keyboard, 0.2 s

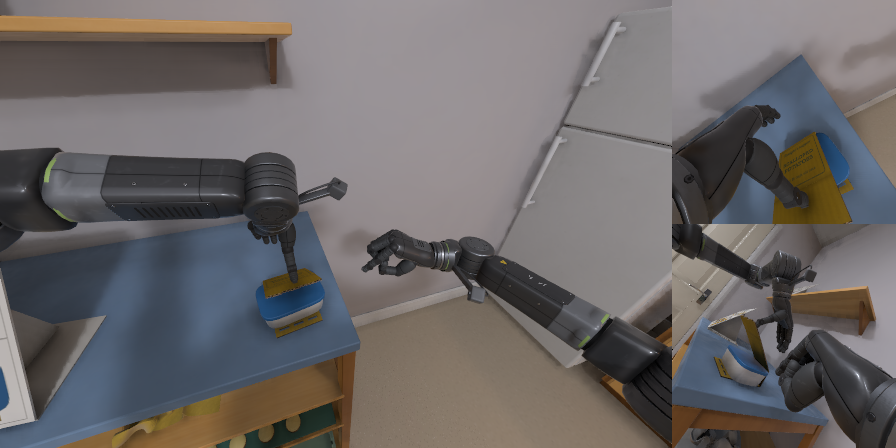R 65 374 374, -83 56 4, -56 -83 3, 0, tips 21 44 80, 18 48 124, 6 44 74, -10 40 67, -22 39 60. L -108 337 370, 2 100 -5, 39 -6 -92, 96, tips 15 22 117, 21 -116 118, 4 -116 120, -13 -117 116, -28 -112 97. Base. Head 5 28. Camera 1324, -1 57 82, 100 1 0

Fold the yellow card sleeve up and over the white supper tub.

L> d3 f34 s10 k3 l1
